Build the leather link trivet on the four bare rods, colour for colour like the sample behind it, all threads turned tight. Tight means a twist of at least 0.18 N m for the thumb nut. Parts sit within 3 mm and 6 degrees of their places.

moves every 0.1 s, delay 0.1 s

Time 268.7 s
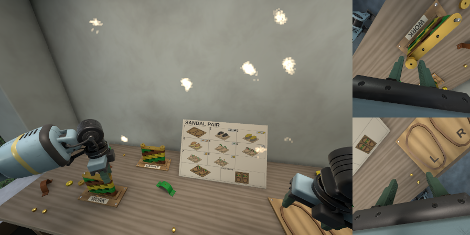C526 R587595294517596520577500436066e637539234 L429606330502600503463498593033e372561276

L500500500500523500467
L500500500500546500500
L500500500500554501500
L500500500501555501500
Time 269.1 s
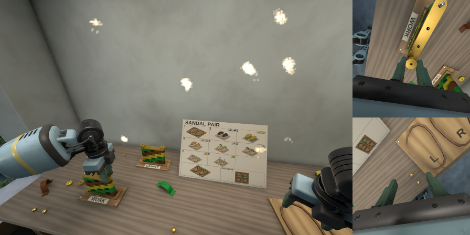C526 R587595294517596520577500436066e637539235 L429606330502600502515497599023e372561277

L500500500501555501500e500498500
L500501500501555501500
L500501500501555501500
L500501500501556501500
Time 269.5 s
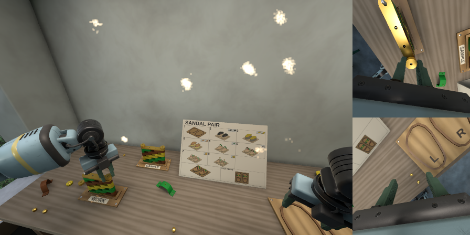C526 R587595294517596520577500436066e637539235 L429606330502600502583497556023e372561277

L500501500501555501500e500496501
L500501500501555501500
L500501500501556501500
L500501500501555501500
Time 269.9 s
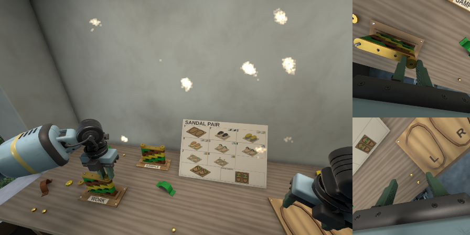C526 R587595294517596520577500436066e637539234 L429606330502600502597499477023e372559276

L500501501501555501500
L500501501501555501500
L500501501501555501500e500497500
L500501500501555501500
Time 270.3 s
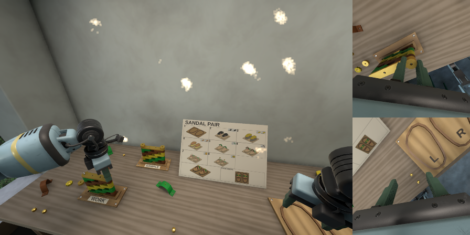C526 R587595294517596520577500436066e637539235 L429606330502600502550501413023e372559277

L500501500502555501500
L500501501502555501500
L500501501501555501500
L500501501501556501500
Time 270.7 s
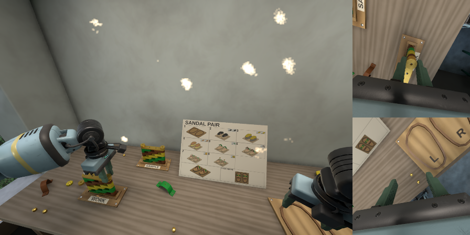C526 R587595294517596520577500436066e637539235 L429606330502600502471502404023e372560277

L500501501501556501500e498495499
L500501501502555501500
L500500501501554500500
L500500501501555500500
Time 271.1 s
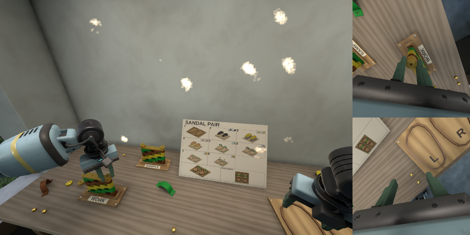C526 R587595294517596520577500436066e637539235 L429606330501600502410502457023e372558277

L500501501501555500500
L500500500501555500500
L500500500501555500500
L500500500501551501500
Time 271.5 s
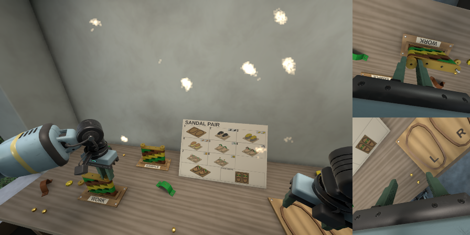C526 R587595294517596520577500436066e637539234 L429606330502600502407501537023e372559276

L500500501501532500500
L500500501501512500500
hold
hold
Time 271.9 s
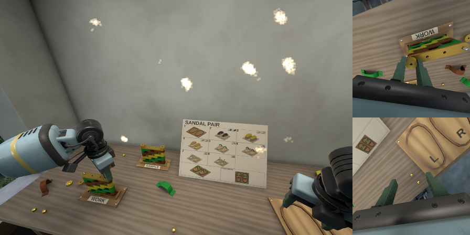C526 R587595294517596520577500436066e637539234 L429606330502600502421500562023e372559276

L500500500500477500510e500496500
L500500500500454500500
L500500500500446499500
L500501500500445499500
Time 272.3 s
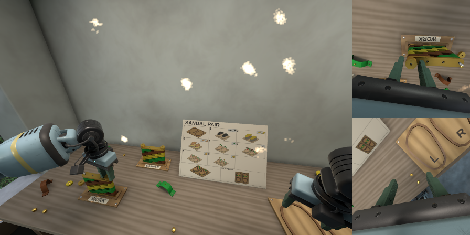C526 R587595294517596520577500436066e637539235 L430606330502600503401501513033e372559276

L500500500499444499500
L500500500499445499500
L500500500500445499500e500498500
L500500500500445500500
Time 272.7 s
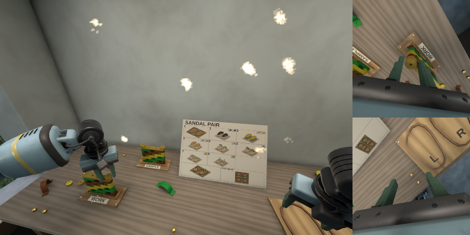C526 R587595294517596520577500436066e637539235 L429607330502600503423503436033e372559276

L500500500499445499500
L500501500499444499500
L500500500500445499500
L500499500500445499500
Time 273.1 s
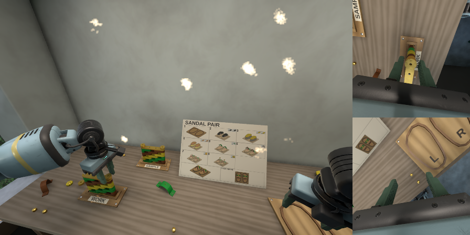C526 R587595294517596520577500436066e637539235 L430606330502600503495503400033e372560276

L500500500499445499500e500499500
L500500500499445499500
L500500500500445500500
L500501500499445500500
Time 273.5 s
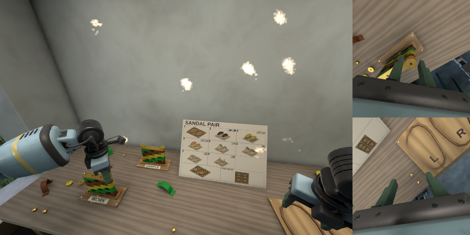C526 R587595294517596520577500436066e637539235 L429607330501600503570501428033e372560277

L500500500499445499500e500500500
L500500500500445499500
L500500500500445499500
L500500500500445499500
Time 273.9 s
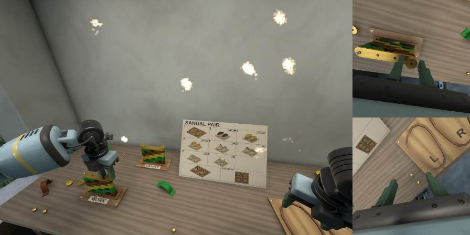C526 R587595294517596520577500436066e637539235 L429607330502600503600498502033e372561276

L500500500499445499500e500498501
L500500500499445499500
L500499500499445500500
L500499500499445500500
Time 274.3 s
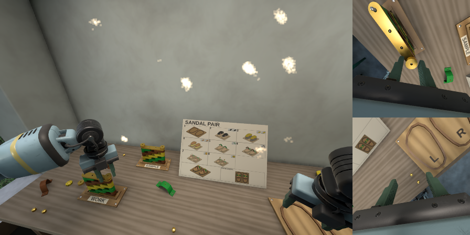C526 R587594294517596520577500436066e637539234 L429606330502600502567497574033e372560276

L500501500500444499500
L500501500500444499500
L500500500499445499500e500498500
L500500500499449499500
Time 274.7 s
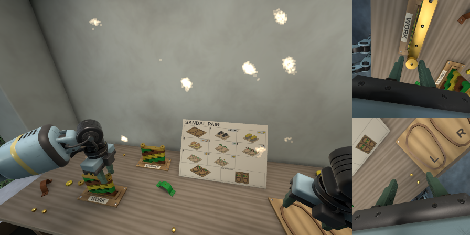C526 R587595294517596520577500436066e637539234 L429606330502600502491498600033e372561276

L500500500500468500500
L500501500500488500500
hold
hold
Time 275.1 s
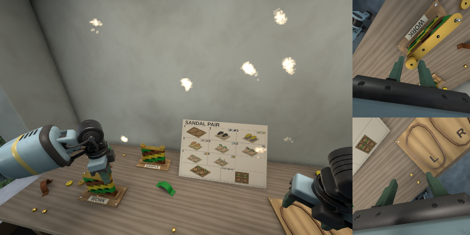C526 R587595294517596520577500436066e637539235 L429606330502600503462498593033e372561276

L500500500500523500467
L500500500500546501500
L500500500501554501500
L500500499501555501500
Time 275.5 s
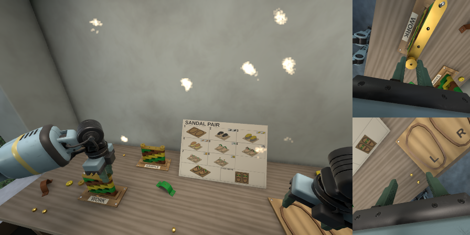C526 R587595294517596520577500436066e637539234 L429606330502600503514497599024e372561276

L500500500501556501500e500498500
L500500500500555501500
L500500500500555501500
L500500500501555501500
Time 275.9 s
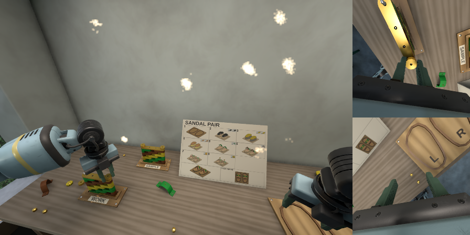C526 R587595294517596520577500436066e637539235 L429607330502600502583497556023e372561277

L500500500501555501500e499497500
L500500500501556501500
L500500500501555501500
L500500500501555501500
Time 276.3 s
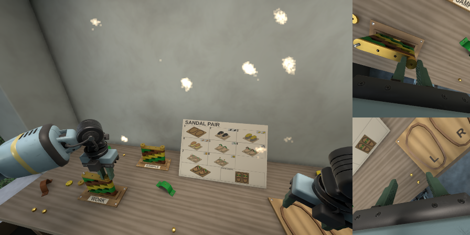C526 R587594294517596520577500436066e637539234 L429606330502600502597499478023e372560276

L500500500501555501500
L500500501501555501500e500497500
L500500501501555501500
L500500501501555501500
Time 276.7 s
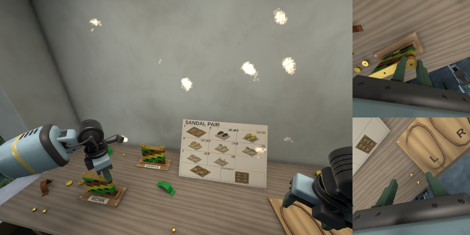C526 R587595294517596520577500436066e637539235 L429607330502600502550501413023e372559277

L500500500501555501500
L500500500501555500500
L500500500501555500500e499497499
L500500501501555500500
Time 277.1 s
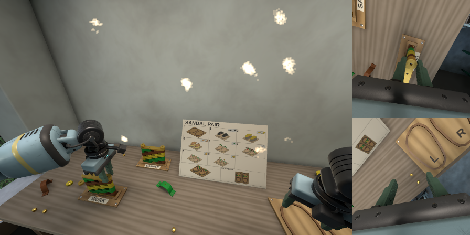C526 R587595294517596520577500436066e637539235 L430607330501600502471502404023e372559277

L500500501501555500500
L500500500501555501500
L500500500501555500500
L500500500501556500500e499497499
